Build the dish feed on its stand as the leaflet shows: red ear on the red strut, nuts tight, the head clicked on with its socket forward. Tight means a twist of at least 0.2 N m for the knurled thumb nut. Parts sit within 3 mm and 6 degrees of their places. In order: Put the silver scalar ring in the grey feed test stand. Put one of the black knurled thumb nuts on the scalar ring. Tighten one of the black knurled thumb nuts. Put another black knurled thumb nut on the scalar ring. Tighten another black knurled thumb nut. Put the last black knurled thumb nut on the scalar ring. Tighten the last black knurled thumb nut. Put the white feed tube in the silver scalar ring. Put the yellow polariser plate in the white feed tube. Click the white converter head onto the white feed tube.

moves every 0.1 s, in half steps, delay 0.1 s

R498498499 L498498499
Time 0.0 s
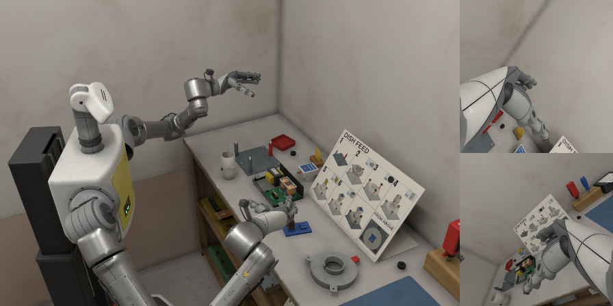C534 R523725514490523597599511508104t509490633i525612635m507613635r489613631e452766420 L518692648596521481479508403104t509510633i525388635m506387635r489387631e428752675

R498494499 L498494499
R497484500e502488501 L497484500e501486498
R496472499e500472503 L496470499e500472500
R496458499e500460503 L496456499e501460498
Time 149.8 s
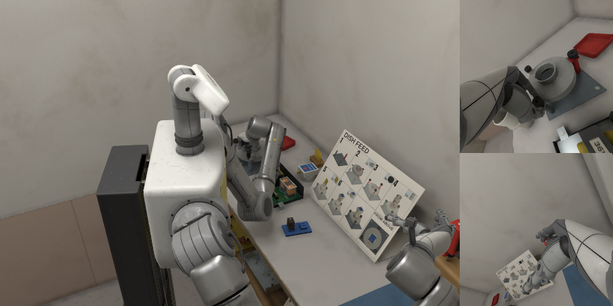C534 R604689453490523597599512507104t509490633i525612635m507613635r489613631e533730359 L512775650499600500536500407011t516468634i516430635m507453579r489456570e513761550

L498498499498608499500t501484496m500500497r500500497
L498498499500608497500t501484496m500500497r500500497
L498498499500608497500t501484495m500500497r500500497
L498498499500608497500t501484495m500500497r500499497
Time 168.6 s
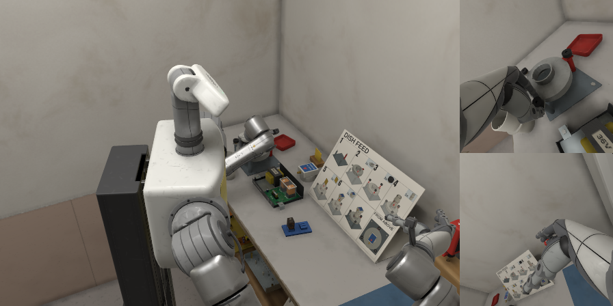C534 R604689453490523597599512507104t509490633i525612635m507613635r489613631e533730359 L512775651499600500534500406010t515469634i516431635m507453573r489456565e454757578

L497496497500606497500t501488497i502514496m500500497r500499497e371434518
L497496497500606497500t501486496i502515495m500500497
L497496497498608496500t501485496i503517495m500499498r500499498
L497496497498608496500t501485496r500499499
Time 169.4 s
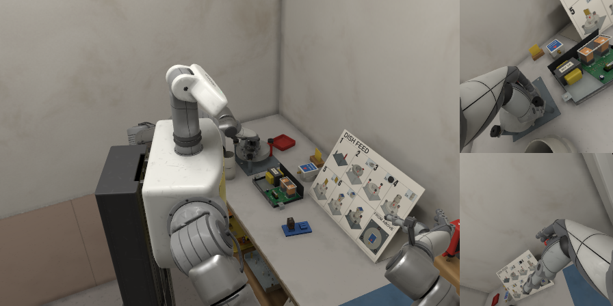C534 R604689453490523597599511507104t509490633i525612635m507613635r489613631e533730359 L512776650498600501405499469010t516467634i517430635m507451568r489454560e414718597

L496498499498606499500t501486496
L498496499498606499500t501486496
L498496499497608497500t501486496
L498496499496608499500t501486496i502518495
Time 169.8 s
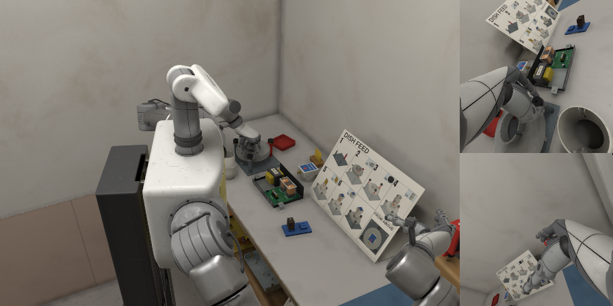C534 R604689453490524597599512507104t509490633i525612635m507613635r489613631e533730359 L512776651499600501406499534010t516467634i517430635m507451568r489454560e422703611

L498496496497606500500t501486496
L498496496499606502500t501486496
L498496499499592502500t501492498i502510497
L498496499500560503500t500499500i501500500
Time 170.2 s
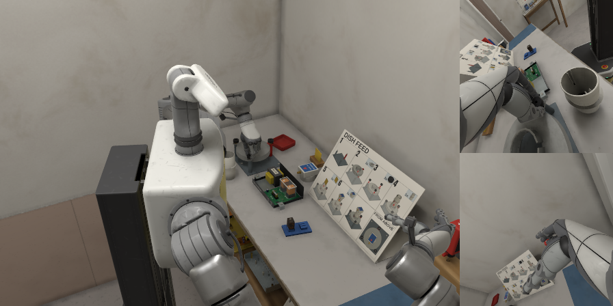C534 R604689453490524597599512507104t509490633i525612635m507613635r489613631e533730359 L512775650501600500462500593011t516468634i516431636m507451568r489454560e440703620

L497496497500530503500t500499500i500499500
L497496497499514502500t500500499i500499500
L497498497500488500500i500499500
L500498497500442500500t500500499i500499500
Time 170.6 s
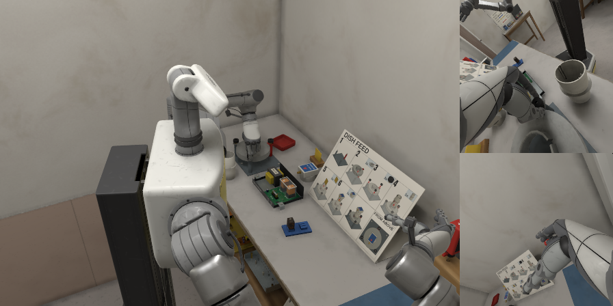C534 R604689453490524597599511507104t509490633i525612635m507613635r489613631e533730359 L512775651500600500482501598014t515470634i516429636m507451568r489454560e447702623

L497498497500406500500t499504500i500496500e420504471
L497496497500390500500t499505501m500501505r500502505
L497496497501386498500t499505501m500502508r500503507
L498496499501386498500t500502500m499502508r500503507
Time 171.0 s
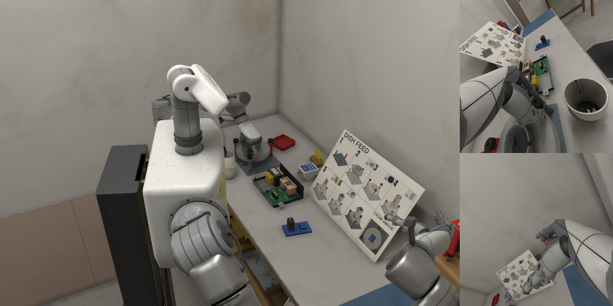C534 R604689453490524597599511507104t509490633i525612635m507613635r489613631e533730359 L512775650499600500426499567019t515474634i517425636m507452570r489455563e434703618

L498498499501386498500m499500506r500501506
L498498496503388497500m500501504r500500504e425534433
L499496494504388495500m500500502e444582417
L501496496504388495500m500500502e472624405
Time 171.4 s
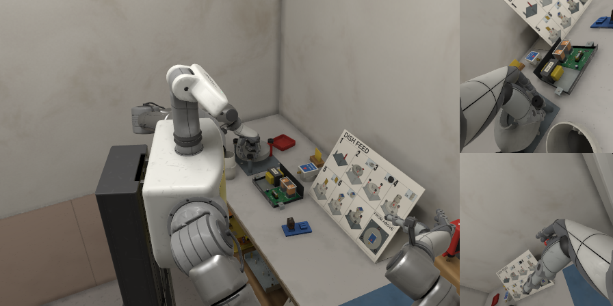C534 R604689453490524597599512507104t509490633i525612635m507613635r489613631e533730359 L511776650498600499400498494019t514475634i517424636m507453578r489457570e417704608

L503496497504388495500r500500501
L503496500504386498500
L503498500503386500500m500500501
L500500500503386500500
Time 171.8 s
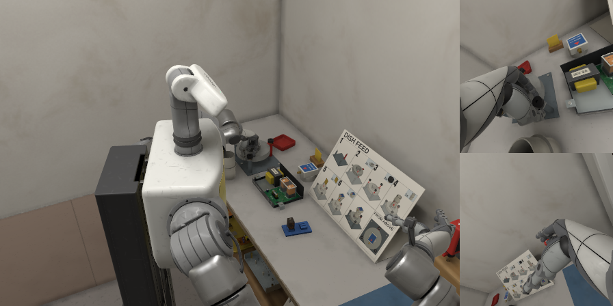C534 R604689453490524597599512507104t509490633i525612635m507613635r489613631e533730359 L512775650500600499427499432019t514475634i517425636m507453579r489457571e417730590

L498498499502386501500t500498501i499504500
L500498497502386501500t501496501i500506500
L501498498502386504500t501496500i500506499
L501500498501386506500t501494500i500507500
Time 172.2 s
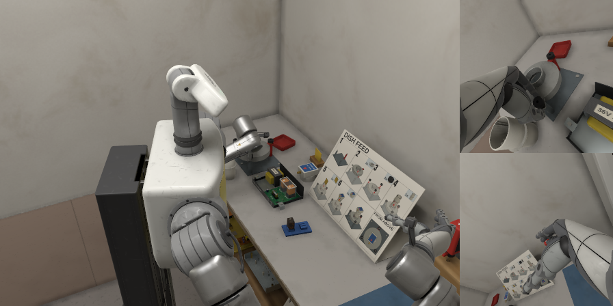C534 R604689453490524597599512507104t509490633i525612635m507613635r489613631e533730359 L512775651502600500508499400015t515472635i516428636m507453580r489457571e439751580

L501498498499410504500t501494500i500506500
L500498497500456503500t500498499i500502499
L497498497500496503500t500493498i501509497m500500498r500500498
L497498497500518503500t501487496i503515495m500500496r500500497e475492505
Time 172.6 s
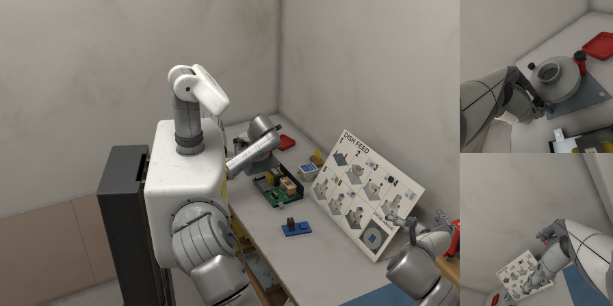C534 R605689453490524597599512507104t509490633i525612635m507613635r489613631e533730359 L512775651501600500554500416012t515470635i516430636m507453580r489457571e462758578

L497498497502540501500t501484495i503518494r500500497
L498498499500572500500t501483495i503518494m500500497r500500497
L498498499498594499500t501483495m500500497r500500497e383462510
L497498497498604499500t501483495m500500497r500500497
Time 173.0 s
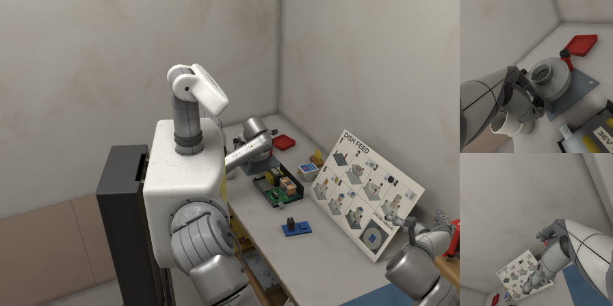C534 R604689453490523597599512507104t509490633i525612635m507613635r489613631e533730359 L512775651499600500520500402010t515468634i517431635m507453576r489457567e451755579

L497498497500606497500t501483495m500500497r500499497
L498498496500606497500t501484495m500500497r500499497e385416530
L498498496500606497500t501484495m500500497r500499497
L497498497498606496500t501484495m500500497r500499497
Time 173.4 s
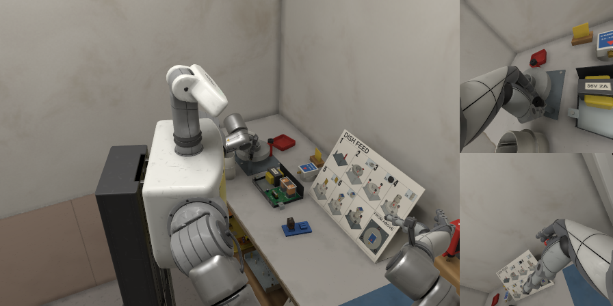C534 R604689453490523597599511507104t509490633i525612635m507613635r489613631e533730359 L512775651498600500449499414010t516468634i517431635m507453572r489456563e427742584

L497498497498604496500t501484496m500500497
L497498497498604496500t501484496m500499498r500499498e464354584
L495498496497604497500t501484496m500499498r500498499e498356591
L496498499498604499500t501484495m500499499e529392581
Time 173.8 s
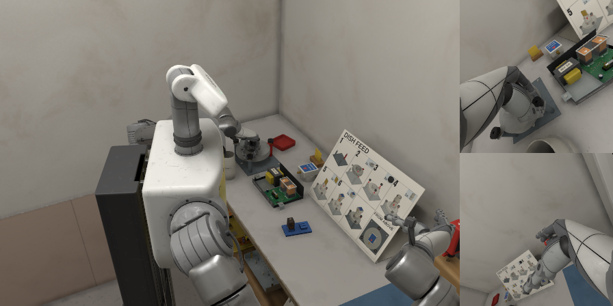C534 R604689453490523597599511507104t509490633i525612635m507613635r489613631e533730359 L512776650499600501404499471010t516468634i517431635m507452569r489455561e414716598

L496498499498604499500t501485495m500499499
L497496497496604499500t501485495
L498496499496606499500t501486496
L498496499497606500500t501486496
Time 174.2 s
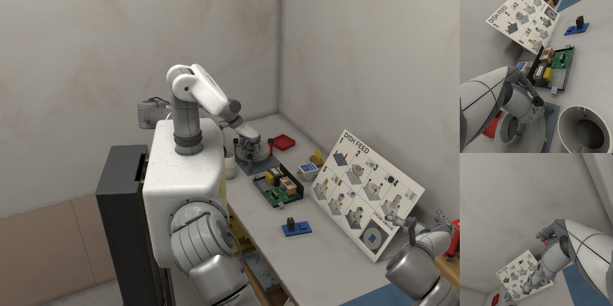C534 R604689453490524597599512507104t509490633i525612635m507613635r489613631e533730359 L512776650499600501406499534010t516467634i517430635m507451568r489453560e422701612

L497496497499606502500t501485496i503519494
L497496497499606502500t501485496
L497496497499590502500t500492498i501511497
L498496499499558502500t500499500i500501500
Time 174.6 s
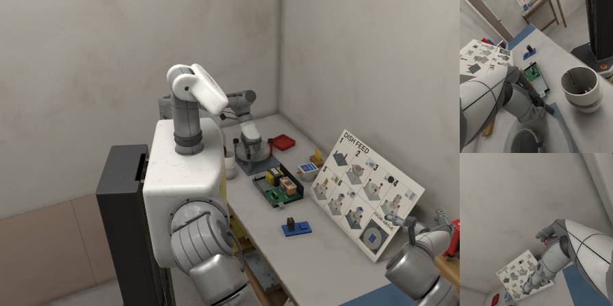C534 R604689453490524597599512507104t509490633i525612635m507613635r489613631e533730359 L512776651501600500463500593011t516468634i517431635m507451567r489453560e440702621

L497496497500530503500t500500499i500499500
L497496497500514503500i500499500
L497498497500506500500t500500499i500499500
L498498499500502500500t500501500
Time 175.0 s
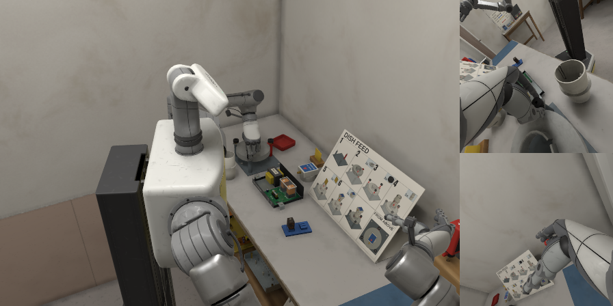C534 R604689453490524597599511507104t509490633i525612635m507613635r489613631e533730359 L512775650500600500483500598013t515470634i516429636m507451567r489453560e448701623

Lt499504501i500495500
Li500496500
Lm500501503r500501503
L500498497500496500500t500501500m500501506r500501505
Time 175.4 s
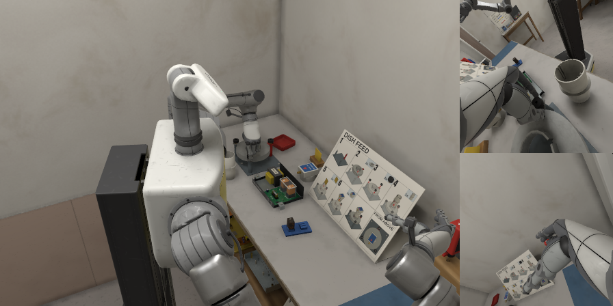C534 R604689453490524597599512507104t509490633i525612635m507613635r489613631e533730359 L512775651500600500484500599019t515473634i516425636m507451567r489453560e448701624

L500498497500460500500t500501500m500501506r500501506
L497498497501418498500m500500507r500501506e430500478
L494498498501394498500m500500502r500502505
L494498498501388498500m500500502
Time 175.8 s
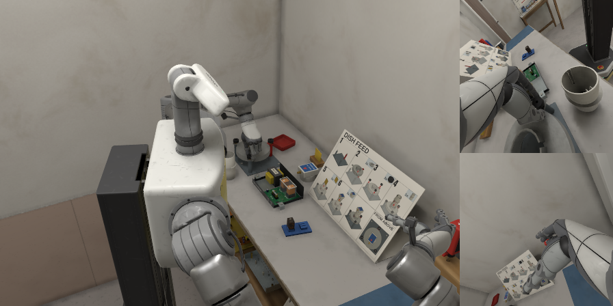C534 R605689454490524597599512507104t509490633i525612635m507613635r489613631e533730359 L512776651499600500449499586019t515474634i516424636m507453575r489455568e442701621

L497498497500386497500m499500502
L498498499500386497500m500501504r500500501
L498498499501390498500r500500501e421504448
L501496496503392497500m500500502e436568424
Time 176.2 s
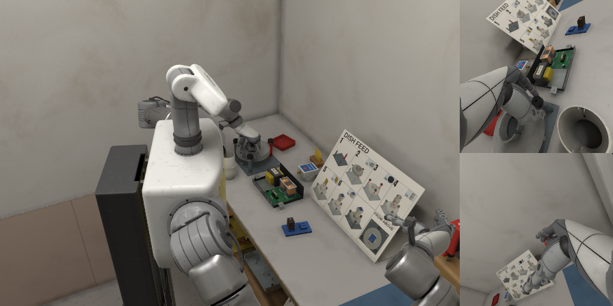C534 R604689453490524597599512507104t509490633i525612635m507613635r489613631e533730359 L512776651498600499403498523019t514474634i516424636m507453578r489456570e423701613

L502496494504392495500m500499501e460630400
L501496496504388495500r500500501e492654393
L500496497504388498500
L501498498503386500500
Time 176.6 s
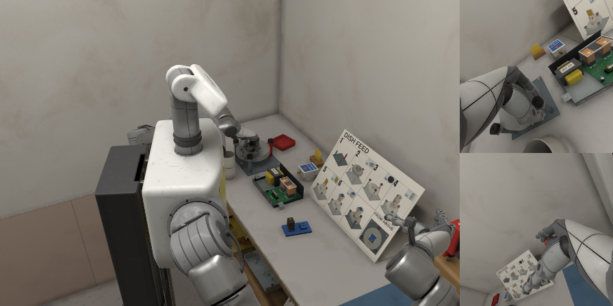C534 R604689453490524597599511507104t509490633i525612635m507613635r489613631e533730359 L512775650500600499414499449019t514474634i516424636m507453580r489456571e414720595

L503500500503386500500
L501500498503386500500t500498500i500502500
L500500497502386501500t501495500i500506500
L500498497500386503500t501495500
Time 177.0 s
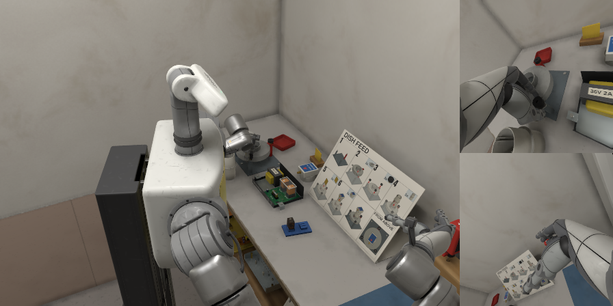C534 R604689453490524597599512507104t509490633i525612635m507613635r489613631e533730359 L512775650502600499477500403018t515473634i516425636m507453580r489456571e430745581

L501498498501388506500t501495500i500506500
L500500500501390506500t501496500i500501500
L500500497500426503500t500498499i500504499
L500500497500474503500t501491497i501510497m500500499r500500498
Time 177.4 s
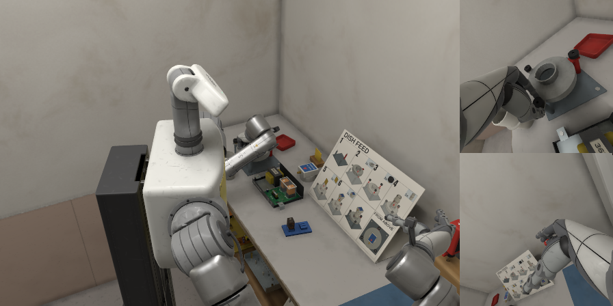C534 R604689453490524597599512507104t509490633i525612635m507613635r489613631e533730359 L512775651501600500544499410012t515470635i516430636m507453580r489456571e458758577

L497500497500508503500t501486496i502517495m500500496r500500497
L497498497500526503500t501483495i503519494r500500497e468492507
L498498499499552502500t501483495m500500497r500500497
L498498499500582500500t501484495m500500497r500500497e397470509
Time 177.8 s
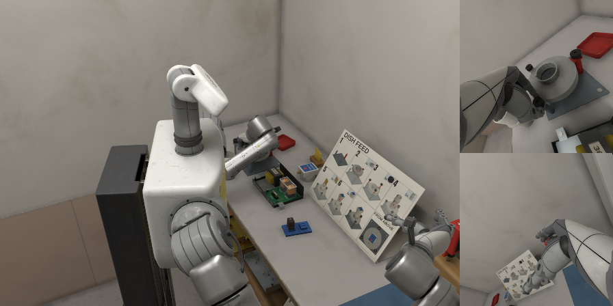C534 R604689453490524597599511507104t509490633i525612635m507613635r489613631e533730359 L512775650500600500544500410010t516468634i516431635m507452576r489456568e460758577

L498498499498600499500t501484495m500500497r500500497
L497498497500606497500t501484495m500500497r500500497
L497498497500606497500t501484495m500500497r500499497e377426523
L497498497500606497500t501484495m500500497r500499497
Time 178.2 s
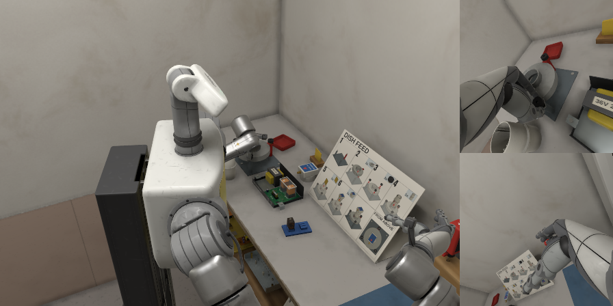C534 R604689453490523597599511507104t509490633i525612635m507613635r489613631e533730359 L512775651499600500486500401010t516468634i516431635m507452573r489456565e437750580

L497498497498606496500t501484495m500500497r500499497
L497498497497606497500t501484495m500500497
L497498497497606497500t501484495r500499498
L497498497497604497500t501485496m499499498e474360588
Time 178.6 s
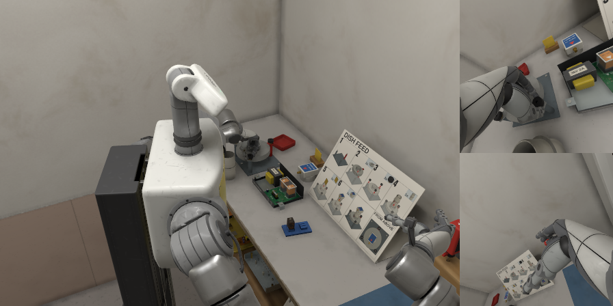C534 R604689453490523597599511507104t509490633i525612635m507613635r489613631e533730359 L512776650498600500417499445010t516468634i516431635m507452569r489455561e417729590

L496498499497604497500t501485496r500499499e508380584
L496498499498604499500t500485496
L497498497498604499500t500485496
L497496497498606499500t500485496
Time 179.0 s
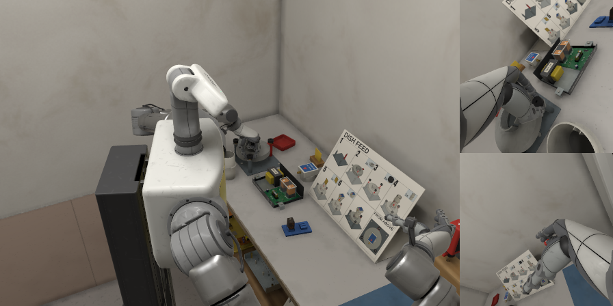C534 R604689453490523597599512507104t509490633i525612635m507613635r489613631e533730359 L512776651499600501401499515010t516467634i516430635m507451568r489454560e417705607

L497496497496606499500t500485496
L498498499497606500500t500485496
L498498499499604502500t500485495
L497496497499602502500t500487496i502516495
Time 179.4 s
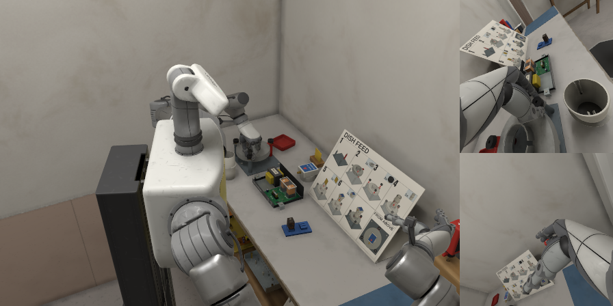C534 R604689454490524597599512507104t509490633i525612635m507613635r489613631e533730359 L512776651501600501438500579010t516468634i516431635m507451568r489454560e433703617

L497496497499578502500t500494499i501507499
L498496499500544503500t500499500i500499500
L497498497500520503500t500501500
Li500499500
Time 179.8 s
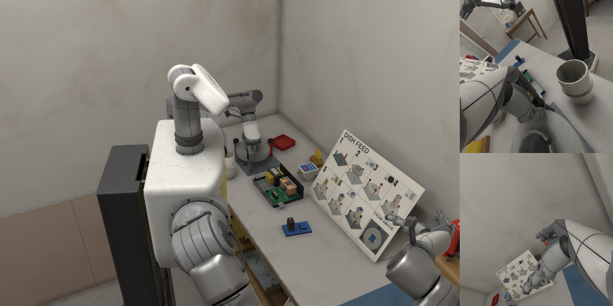C534 R605689454490524597599512507104t509490633i525612635m507613635r489613631e533730359 L512775651500600500480500598012t515469634i516429636m507451567r489454560e446702623

L498498499500470500500t500501500i500499500
L500498497500424500500t500501500i500498500
L497498497500396500500t499504500i500495500m500500502r500501502e410506465
L494498498501388498500t499505500m500501505r500501506
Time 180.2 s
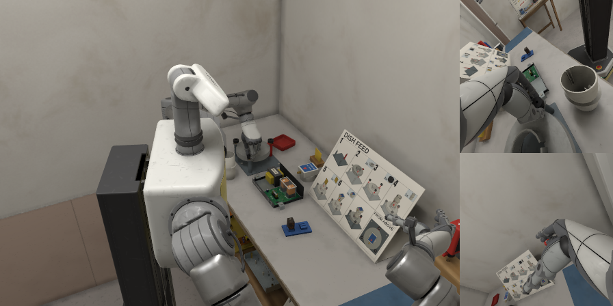C534 R605689453490524597599512507104t509490633i525612635m507613635r489613631e533730359 L512776650499600500451500587015t515471634i516428636m507451568r489454560e442703621

L496498499501386498500t499505500m500503506r500502508
L498498499501384498500t500502500m500502508r500502507
L500498497503386497500i500501500m500500506r500501505e416508444
L501496496503388497500t500499500m500499505e430552427
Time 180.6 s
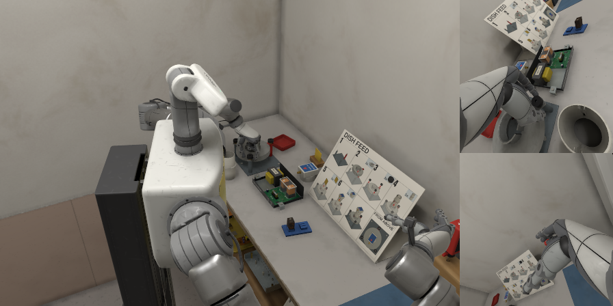C534 R604689453490524597599512507104t509490633i525612635m507613635r489613631e533730359 L512776651497600499403498525021t514475634i516423636m507454575r489456569e423703612

L501494496502388494500r500500502e456600412
L503494497504386495500m500500503
L503496497505386497500e525646404
L500496503504386498500
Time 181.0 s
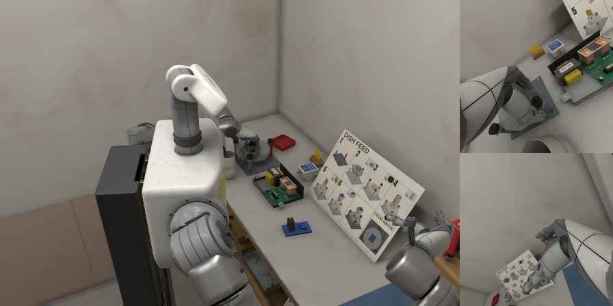C534 R604689453490524597599511507104t509490633i525612635m507613635r489613631e533730359 L512776650499600499414498449018t514475634i518427636m507453580r489456571e414719596

L500500503503386500500i499498499
L500500500503386500500i499502499
L501500498502386501500t501496500i500505500
L501498498502386501500i500503500
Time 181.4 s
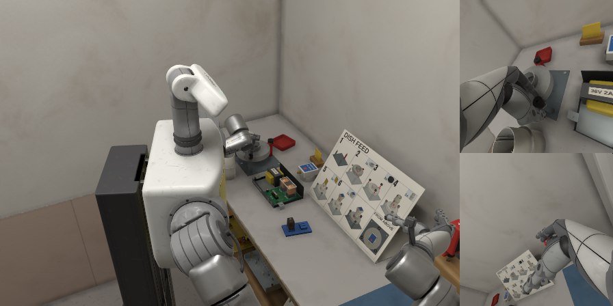C534 R604689453490524597599512507104t509490633i525612635m507613635r489613631e533730359 L512776651501600499477500403019t514475634i516426635m507453580r489456571e429745582

L501498498500386503500t501496500i500503500
L500498497500390503500t501496500i500504500e643538499
L500498497499424504500
L498498499501466506500t501496500i500499500
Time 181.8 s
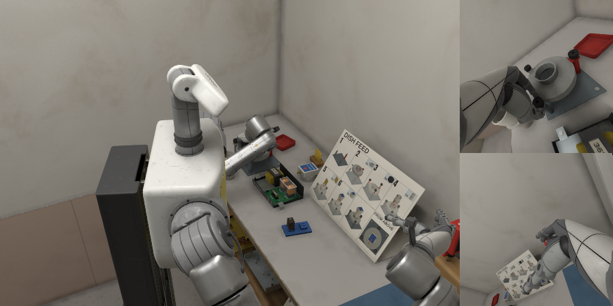C534 R605689453490524597599512507104t509490633i525612635m507613635r489613631e533730359 L512775650502600500551499414012t515470634i516429636m507453580r489456571e457758578

Lt500496499i500505499m500500499
Lt501490497i502511497m500500497r500500497
Lt501484495i502517495m500500496
L498498499500512500500t501484495r500500497
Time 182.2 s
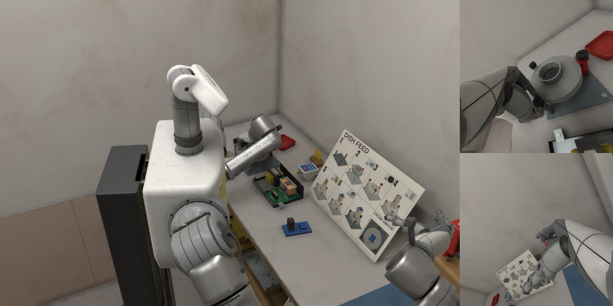C534 R604689453490524597599511507104t509490633i525612635m507613635r489613631e533730359 L512775650500600500557500418010t516468634i517430635m507453579r489456570e463758579

L498498499500530500500t501484496i502517495m500500497r500500497
L498498499501558498500t501484496m500500497r500500497
L498498499500582497500t501484496m500500497r500500497e394472506
L497498497498598499500t501484495m500500497r500499497
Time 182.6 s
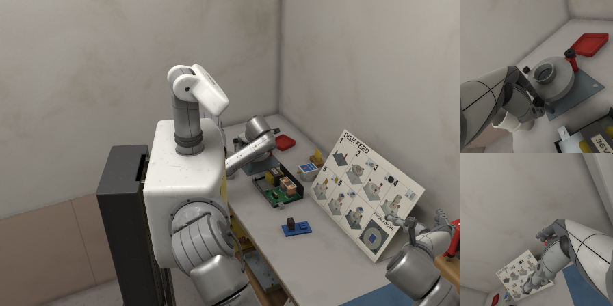C534 R604689453490523597599512507104t509490633i525612635m507613635r489613631e533730359 L512775651499600500532501405009t516468634i516431635m507453575r489456566e455757579

L497500497498604499500t501484495m500500497r500499497
L498500499500604497500t501484495m500500497r500499497
L497500497498602496500t501484495m500500497r500499497e388412532
L497500497498604496500t501484495m500500497
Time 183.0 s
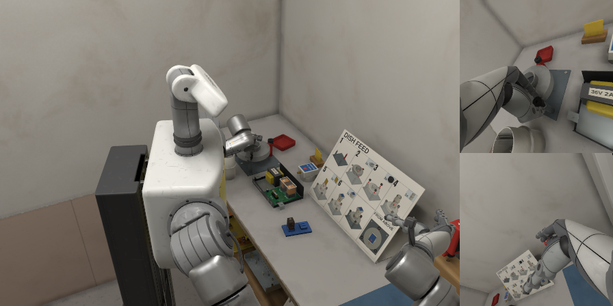C534 R604689453490523597599511507104t509490633i525612635m507613635r489613631e533730359 L512775650498600500461500408009t516468634i516431635m507453571r489455562e431746582

L497500497498604496500t501484495m500499498r500499499
L497500497498604496500t501484495m500499498r500499499
L497500497497602497500t501484495m500499499e473358586
L496500499498602499500t501485495e506368588
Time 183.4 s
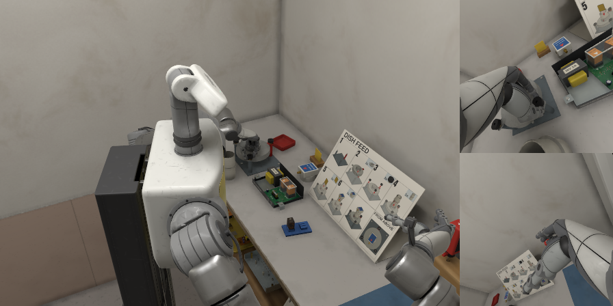C534 R604689453490523597599511507104t509490633i525612635m507613635r489613631e533730359 L512776650499600501413499450010t516467634i516431635m507452568r489454560e414722594

L496498499498600499500t501485495e533404576
L497498497497586497500t501485495
L500496497497564497500t500485496
L500496497498538499500t500485496
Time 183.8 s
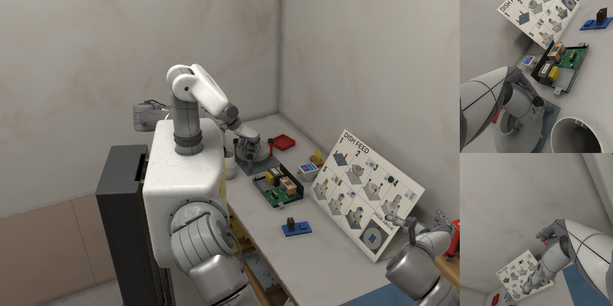C534 R605689453490524597599512507104t509490633i525612635m507613635r489613631e533730359 L512776650500600501402500521010t516467634i516431636m507452568r489454560e418702609

Lt500485496
Lt500484495
Lt500484495
Lt500482495i503519494
L497498497500502500500t502471489i505530487m500500501r500500501
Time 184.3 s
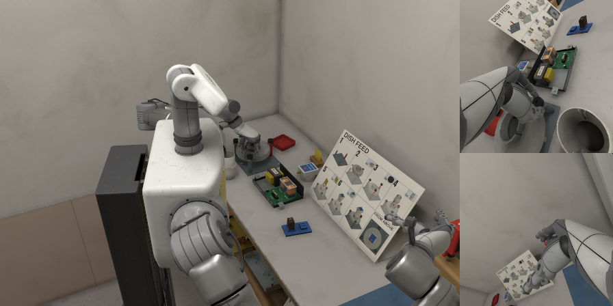C534 R604689453490524597599512507104t509490633i525612635m507613635r489613631e533730359 L512776650500600500405500532010t516468634i516431636m507452568r489454560e421702611

L497498497500504500500t503464484i507537482
Lt503464484
L497498495499506502500t504463484i503537481m500500499
L498498496500522500500t504463484
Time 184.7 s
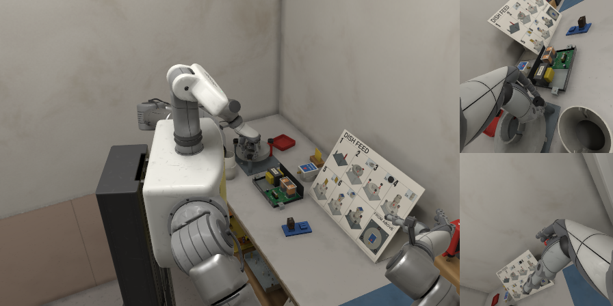C534 R604689454490524597599512507104t509490633i525612635m507613635r489613631e533730359 L512776651500600500406500533009t516467634i518431635m507452569r489454561e422702611

L497498497500542500500t504463483r500500499
L497498497500556500500t504463483
L498498499499558502500t504463483
L500496497499540502500t504463484
